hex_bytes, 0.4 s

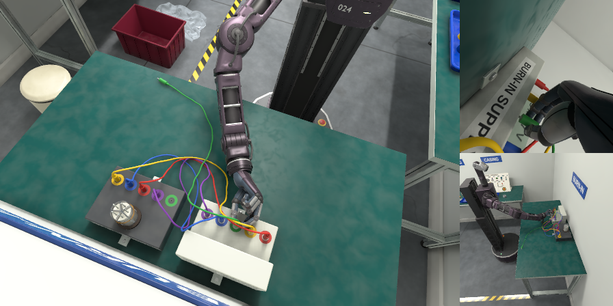R 57 633 132, -44 9 -89, 89 -9 -45, 7, tips 12 29 104, 20 48 106, 6 50 105, -9 36 47, -18 35 42. Base. Camera 713, 5 90 44, 100 -6 0

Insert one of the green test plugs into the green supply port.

8147FE7FD80481B7E6FFF800800800800800800800800800800800800800800800800800800
